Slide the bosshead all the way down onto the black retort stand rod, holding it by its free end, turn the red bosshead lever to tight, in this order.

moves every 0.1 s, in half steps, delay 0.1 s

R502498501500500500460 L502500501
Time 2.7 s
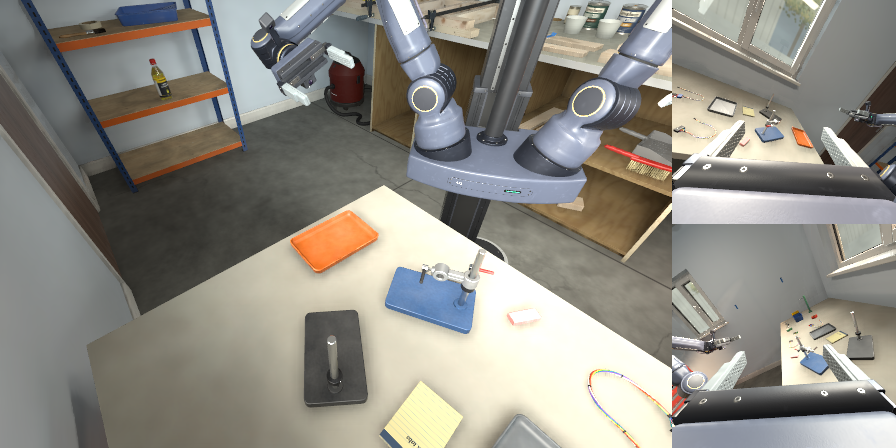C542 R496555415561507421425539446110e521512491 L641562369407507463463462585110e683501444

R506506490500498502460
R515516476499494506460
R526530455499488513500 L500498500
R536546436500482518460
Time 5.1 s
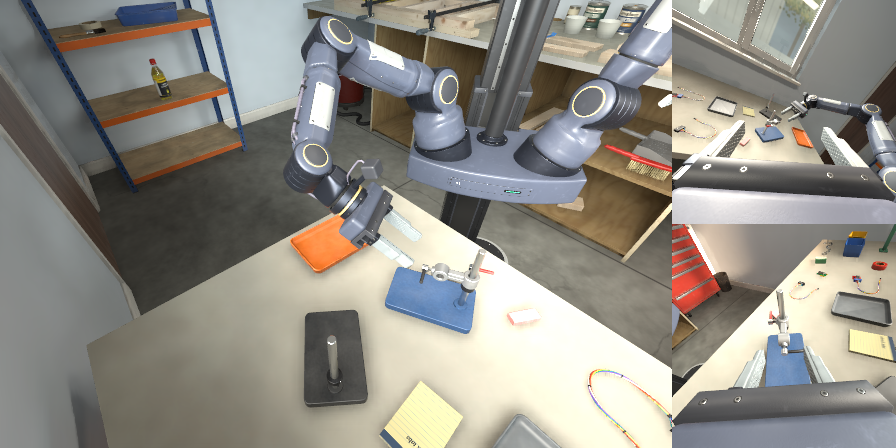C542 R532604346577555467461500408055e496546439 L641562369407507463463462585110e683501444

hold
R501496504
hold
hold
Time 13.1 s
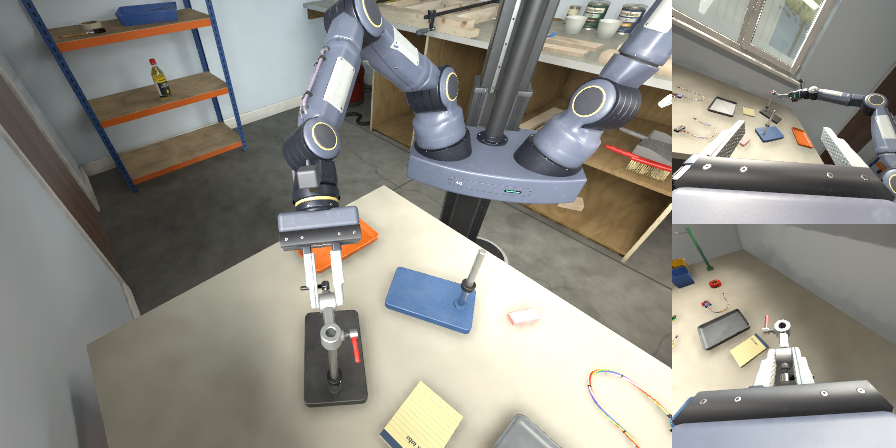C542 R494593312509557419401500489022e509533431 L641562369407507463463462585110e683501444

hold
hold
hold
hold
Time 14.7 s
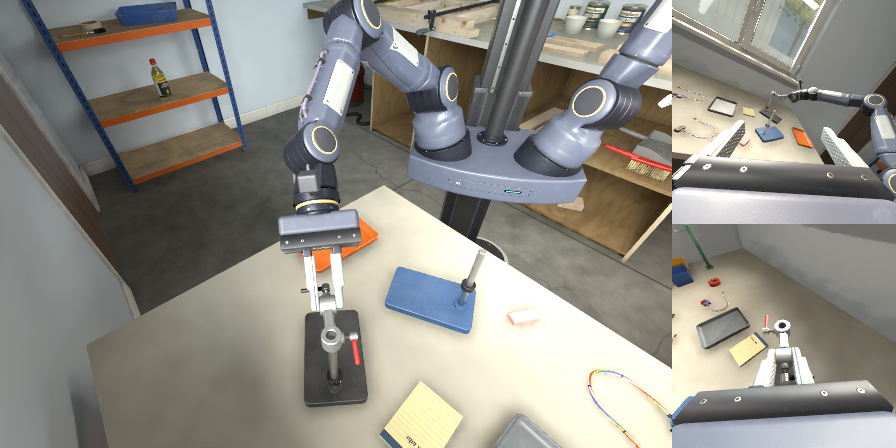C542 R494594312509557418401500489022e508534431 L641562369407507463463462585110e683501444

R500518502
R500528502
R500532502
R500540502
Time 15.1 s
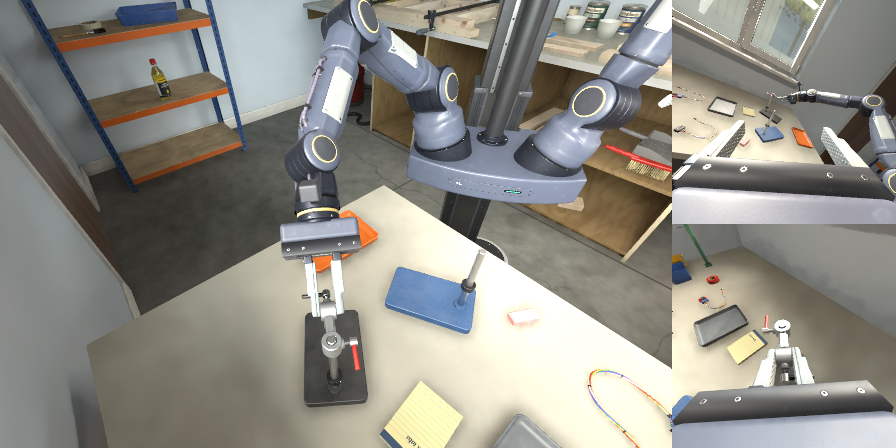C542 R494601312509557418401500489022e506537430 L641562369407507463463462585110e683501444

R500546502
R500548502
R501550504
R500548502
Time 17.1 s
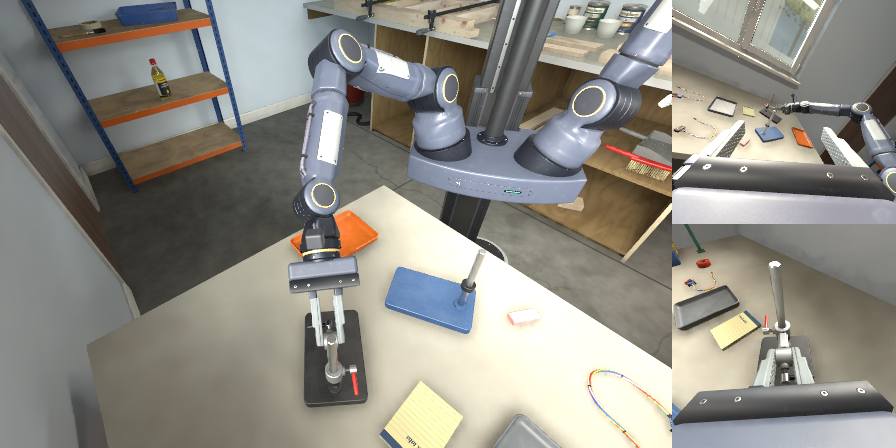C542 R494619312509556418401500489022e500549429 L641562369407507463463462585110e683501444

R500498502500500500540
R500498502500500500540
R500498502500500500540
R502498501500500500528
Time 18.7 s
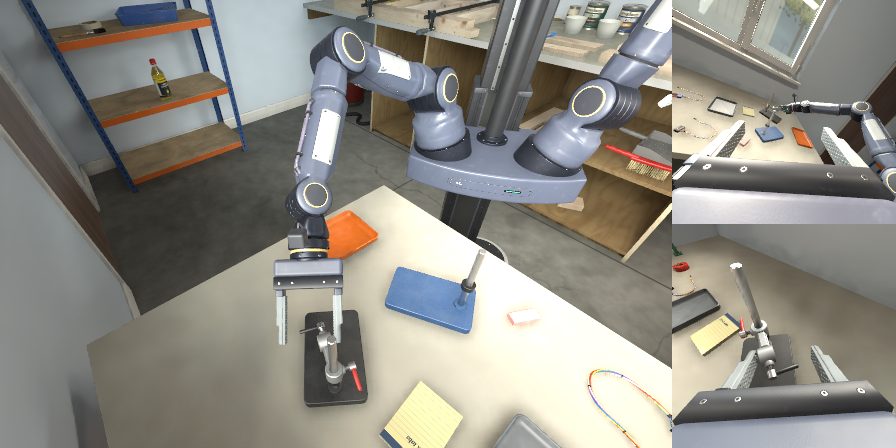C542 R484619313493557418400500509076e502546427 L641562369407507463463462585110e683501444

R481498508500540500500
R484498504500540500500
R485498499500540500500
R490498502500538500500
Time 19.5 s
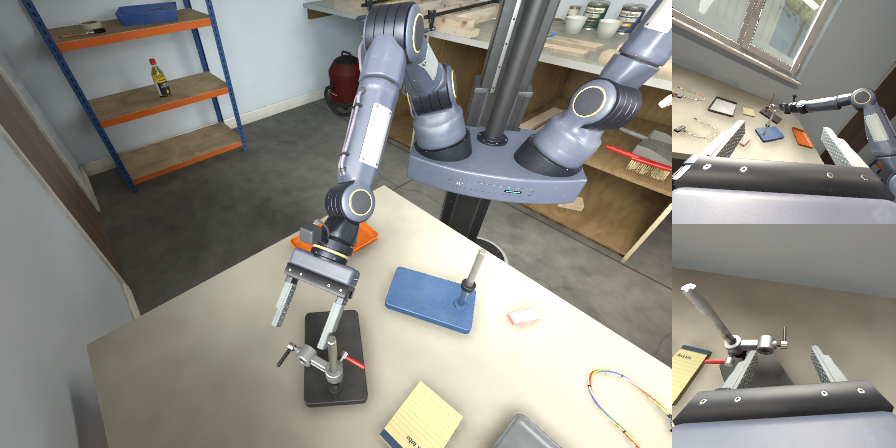C542 R481618317461557428412500548076e526533415 L641562369407507463463462585110e683501444

R508496515
hold
R500500502
hold
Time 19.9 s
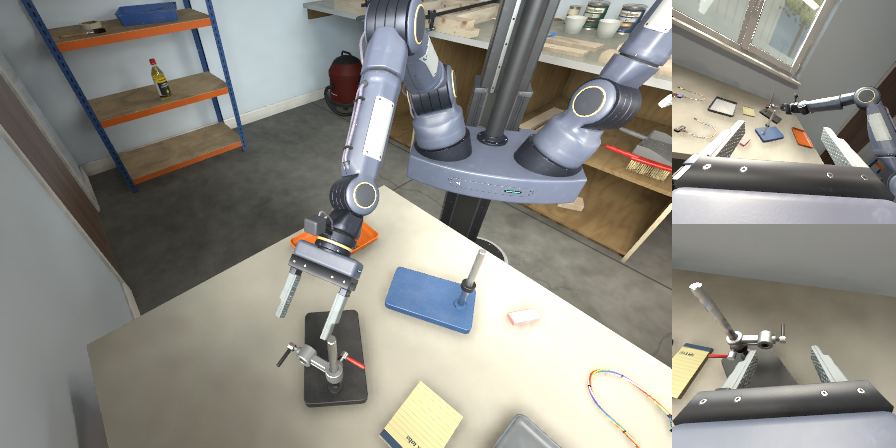C542 R482617318461557428412500548076e526532416 L641562369407507463463462585110e683501444

R507496503500500500460
R521494503500500500460
R542492502499500502460e522486497
R560490502497500503500e528482497
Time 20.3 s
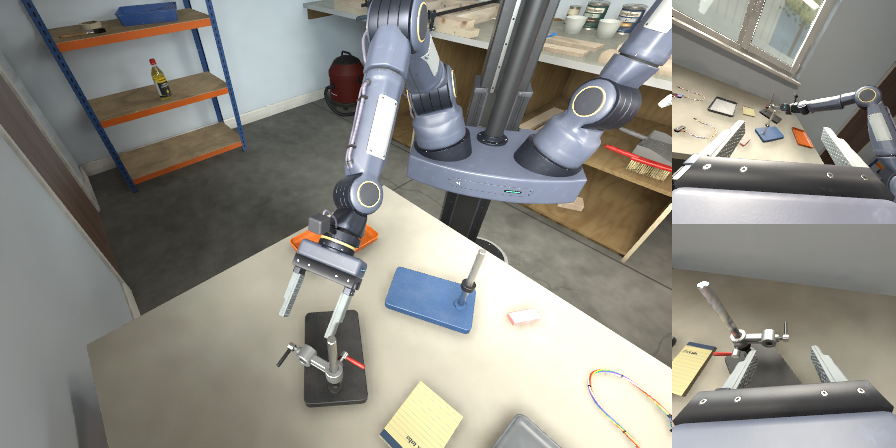C542 R486617318460557428412500548063e528531416 L641562369407507463463462585110e683501444

R571494489495500503460e534490488
R574506472493500504460e539508472
R568518459493500504465e538522462
R558522458495500503500e534528461
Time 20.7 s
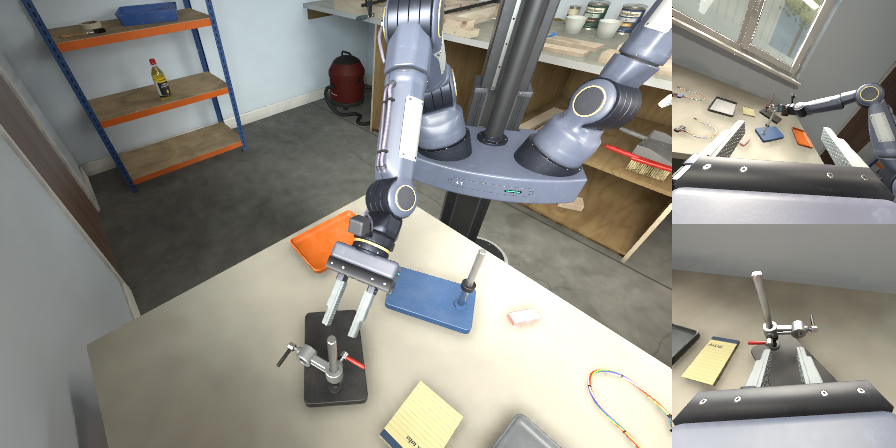C542 R501618314459553426412500548035e536531411 L641562369407507463463462585110e683501444

R545516465495500503500e528524469
R533512476e521520477
R520506487e513512487
R507502496e505506495
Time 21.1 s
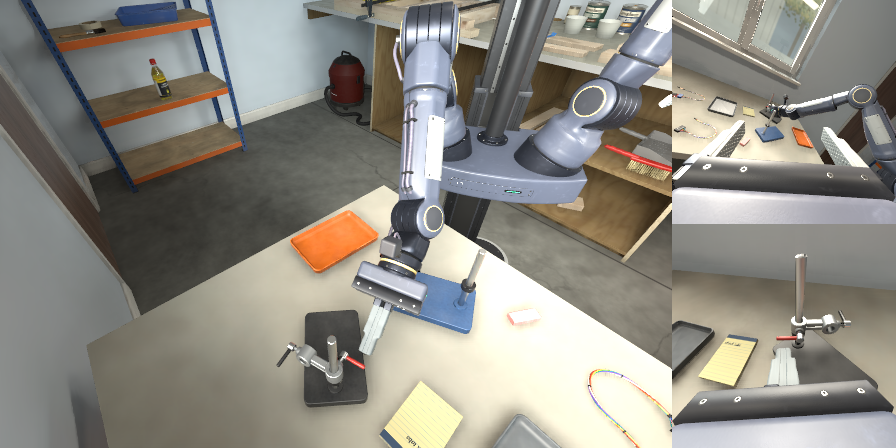C542 R508621308458550424412500548000e540535407 L641562369407507463463462585110e683501444

Re500502498
hold
hold
R494506491
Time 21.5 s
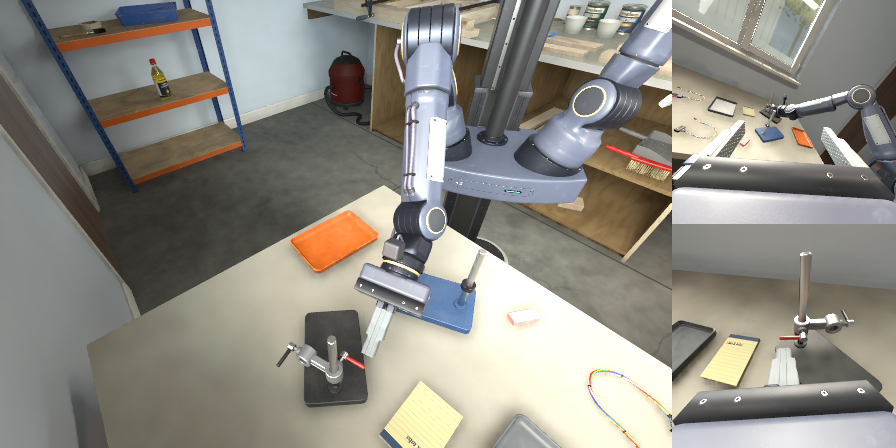C542 R508621308458550424412500548000e540535406 L641562369407507463463462585110e683501444

R487512480498498500500
R484518475
R484514475
R493498479500502500500e525514484
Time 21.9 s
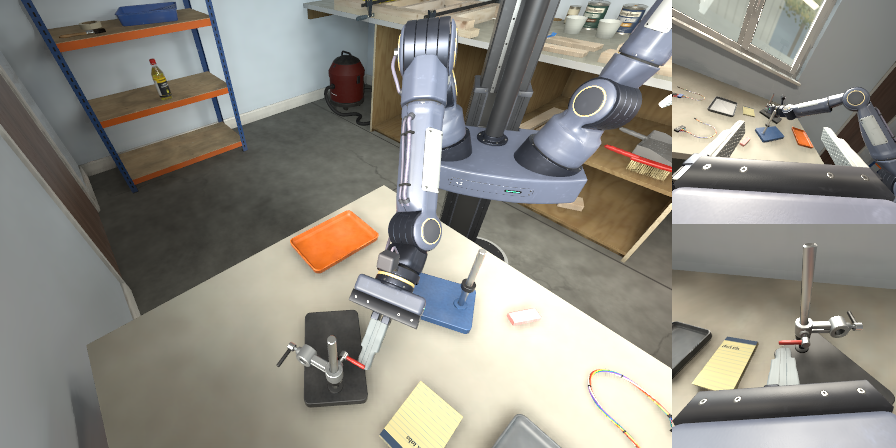C542 R506624303459550424412500547000e539540403 L641562369407507463463462585110e683501444

R499480486500506500500
R504466493500510500500
R500464498500512500500
R493462504
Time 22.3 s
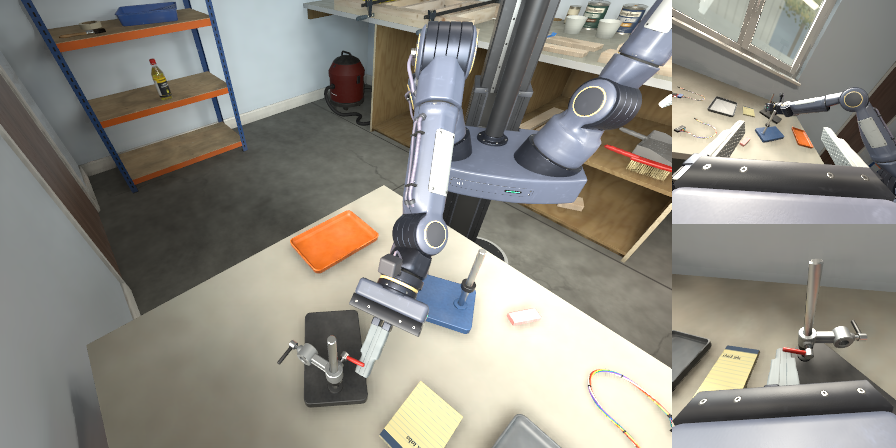C542 R506619300454550426415500553000e549539401 L641562369407507463463462585110e683501444

R484468512500504500500
R481468517
R481468517
R483470514
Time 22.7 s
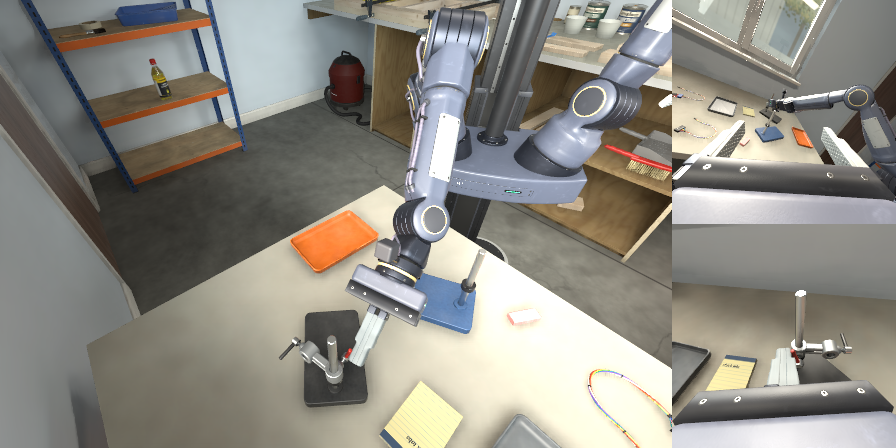C542 R503613302453550427416500554000e549535404 L641562369407507463463462585110e683501444

R481474517
R478488520
R473500523
R472514521
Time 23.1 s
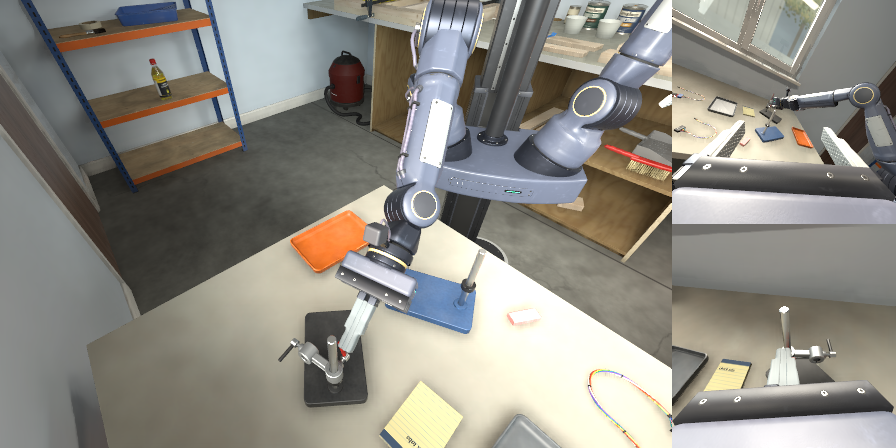C542 R497610306453550427416500554000e545532407 L641562369407507463463462585110e683501444

R477520518
R479526517
R481528517
R483528516
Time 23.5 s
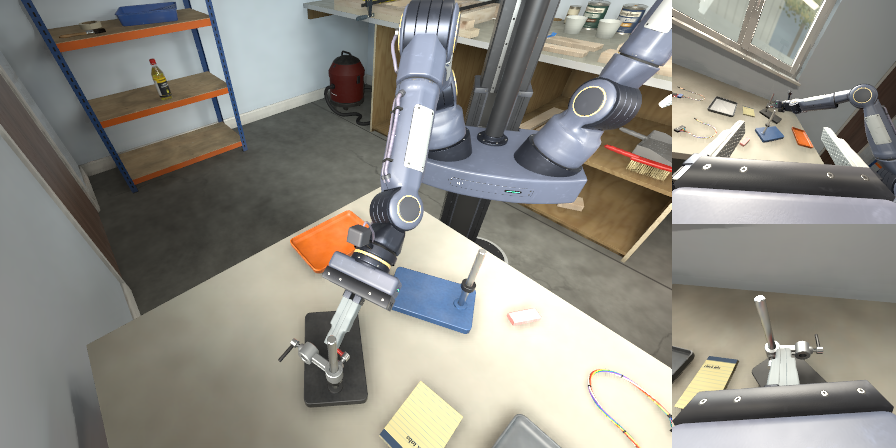C542 R493615309453550427416500554000e538534408 L641562369407507463463462585110e683501444

R487530513
R497530505
R509532496
R518528488e511522479
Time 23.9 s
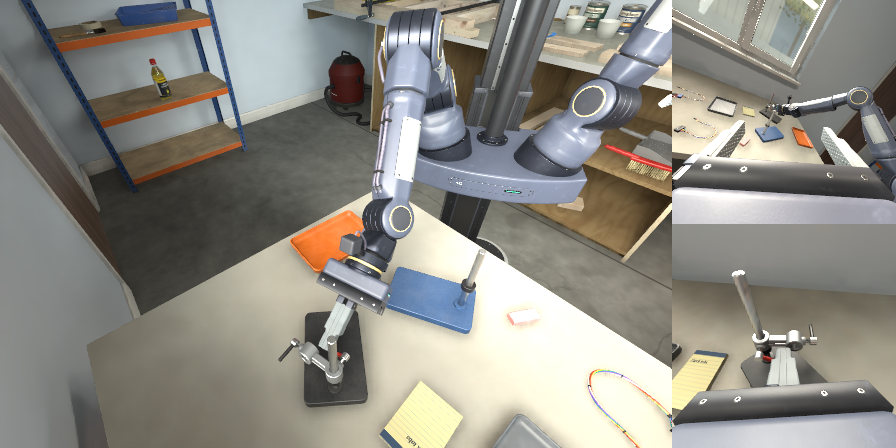C542 R493622309453550427416500554000e534538407 L641562369407507463463462585110e683501444

R518526488
R516528490
R515530492
R520518487
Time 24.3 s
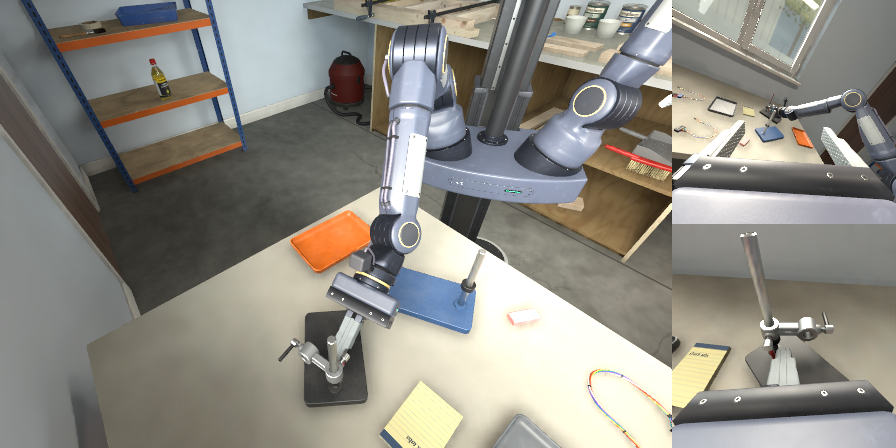C542 R496628307453550427416500554000e535542404 L641562369407507463463462585110e683501444

R526504481
R528490479
R525482484
R522476487
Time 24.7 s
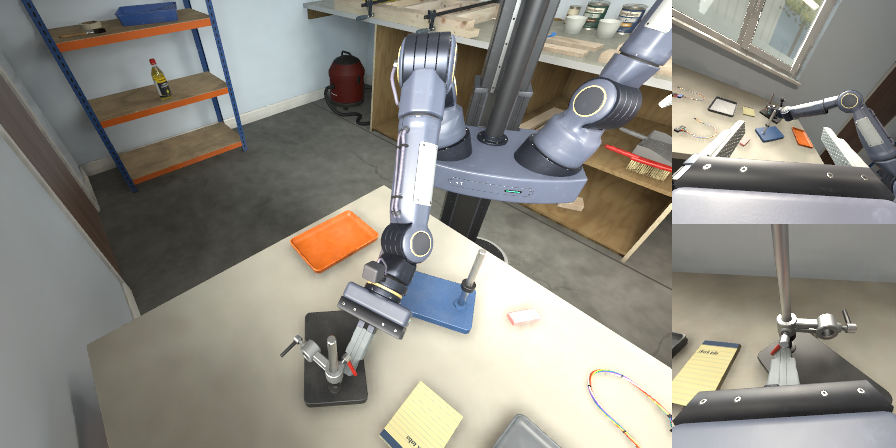C542 R502627303453550427416500554000e540543401 L641562369407507463463462585110e683501444

R516474490
R507482494
hold
hold
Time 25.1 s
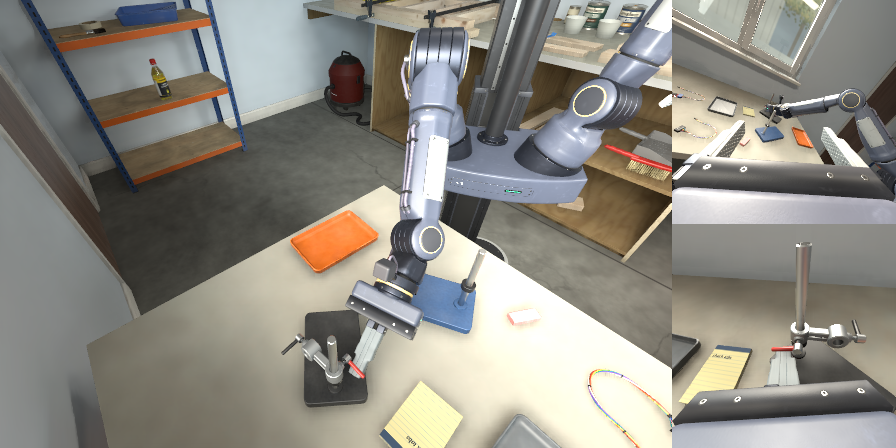C542 R503624302453550427416500554000e543542401 L641562369407507463463462585110e683501444

hold
hold
hold
R499500504
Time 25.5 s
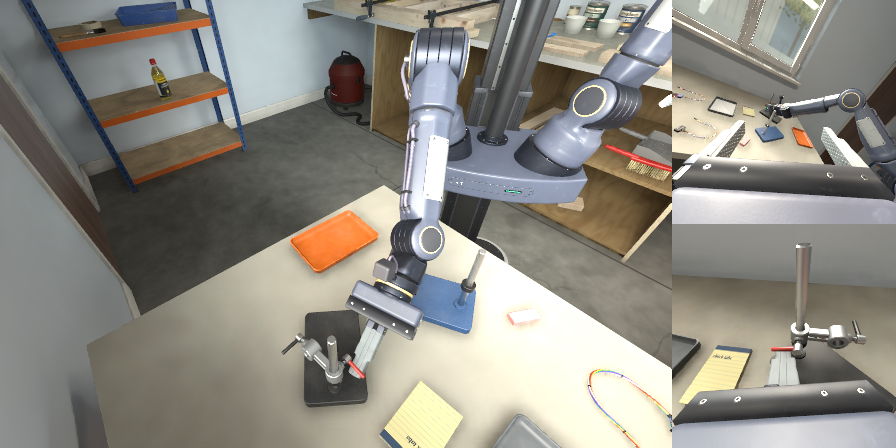C542 R503624302453550427416500554000e543542401 L641562369407507463463462585110e683501444

hold
hold
hold
R503492493500514500500
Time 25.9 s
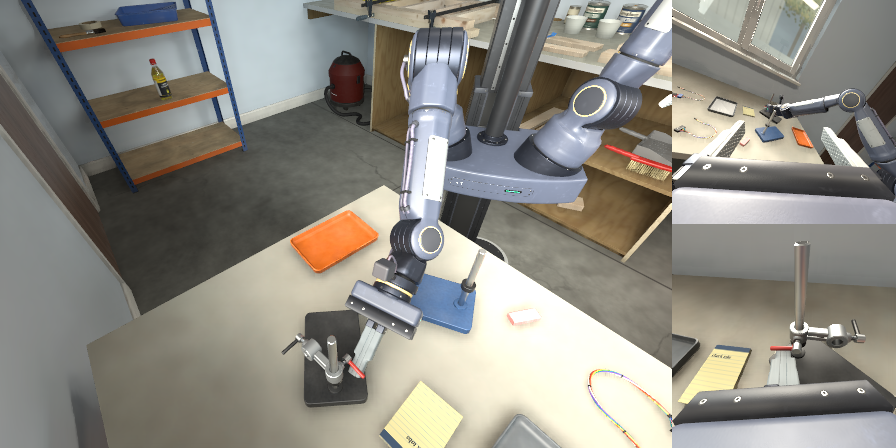C542 R503624302453550427416500554000e543542401 L641562369407507463463462585110e683501444

R507484486500524500500e566516476
R516476480e552512484
R511472485500502500500
R501468496500492500500
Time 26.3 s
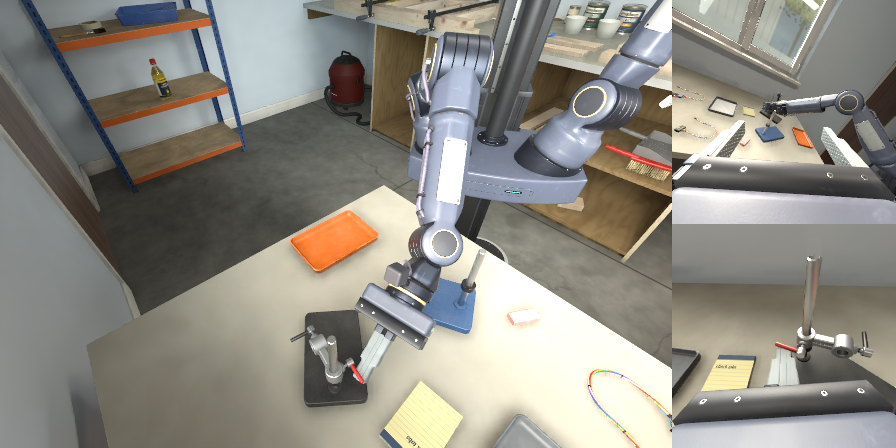C542 R505621298446550432422500562000e552543399 L641562369407507463463462585110e683501444

R493468506500488500500
R485470514
R482470519498496500500
R484468518
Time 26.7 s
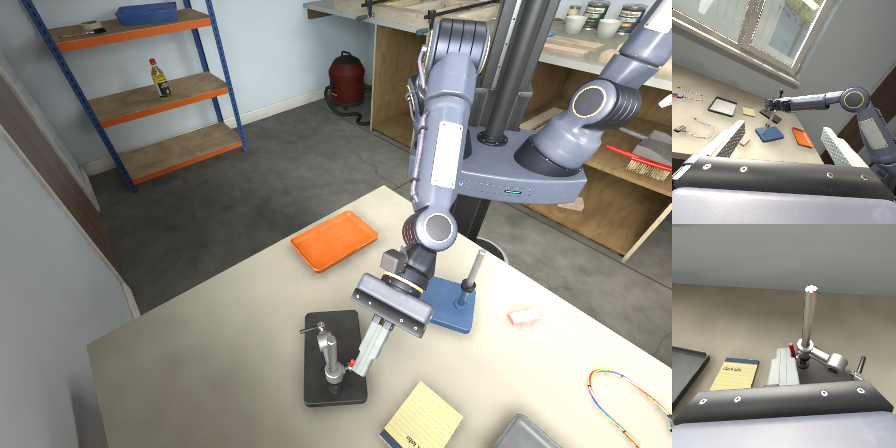C542 R503614300451550429418500557000e550538402 L641562369407507463463462585110e683501444

R485468516
R486476518
R483486523
R482498527
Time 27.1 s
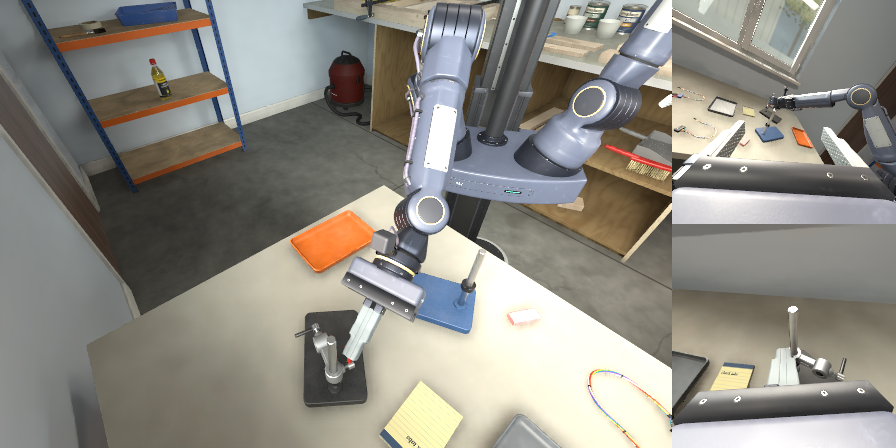C542 R500610303450550429418500557000e548534405 L641562369407507463463462585110e683501444

R480506527
R483516525
R484518520
R494512510
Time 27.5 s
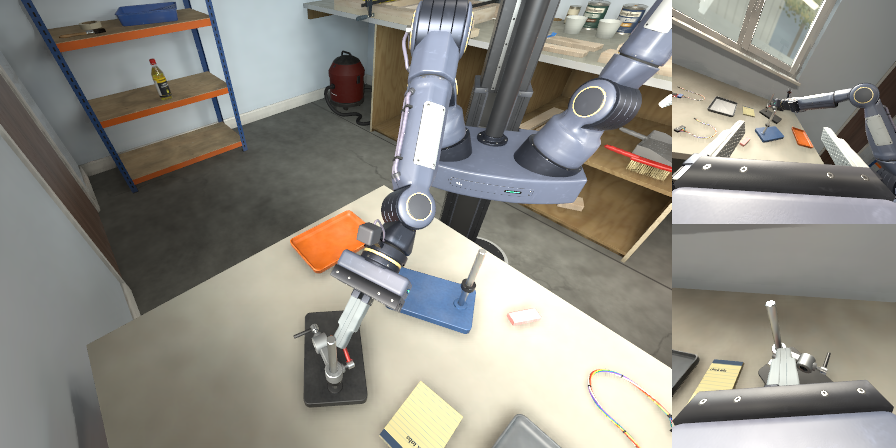C542 R496613308450550429418500557000e543533407 L641562369407507463463462585110e683501444

hold
hold
hold
hold
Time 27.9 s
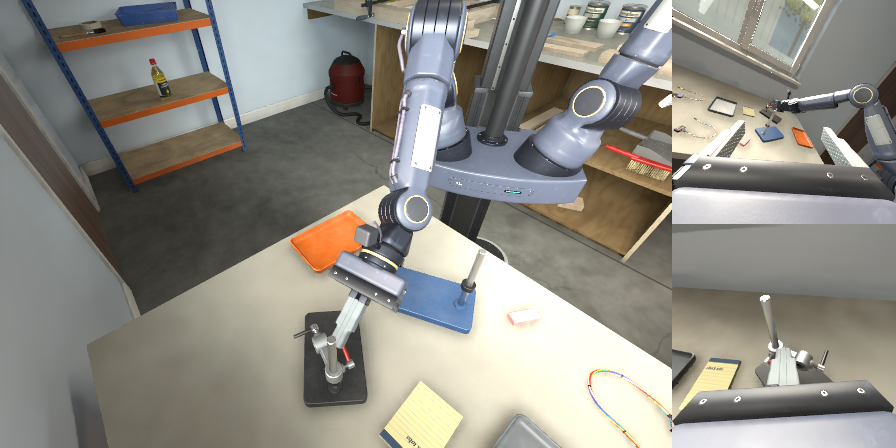C542 R496613308450550429418500557000e542533407 L641562369407507463463462585110e683501444

hold
R501500504
R505502503
R507504504
